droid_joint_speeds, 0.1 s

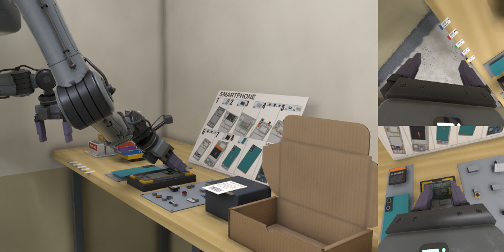R joints 14 27 -61 90 29 -49 -138, 522 -135 870, 74 -3 -67, -3 -100 0, 45. L joints -32 1 1 131 -12 -92 -132, 273 244 928, 12 3 -99, 59 -81 5, 94. Torso joints 571. Base. Camera -178 -1126 1180, 60 79 -15, 80 -60 0

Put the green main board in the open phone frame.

[0.00, 0.00, 0.00, 0.00, 0.00, 0.00, 0.00, 0.37, 0.00, 0.00, 0.00, 0.00, 0.00, 0.00, 0.00, 0.00, 0.000, 0.000, 0.000, 0.00]
